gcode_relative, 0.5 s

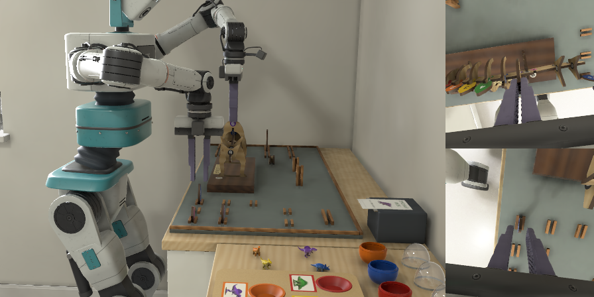R 353 -226 88, 0 -1 -100, 100 7 0, 24. L 417 8 219, 0 0 -100, 7 -100 0, 6. Base. Camera 612 -1636 466, -13 97 -20, 99 14 1

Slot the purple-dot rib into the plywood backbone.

T1 G91 G1 X0.0 Y0.0 Z-3.0
T2 G91 G1 X0.1 Y-0.6 Z-8.3 A-0.1 B-0.1 C0.3 S0.0
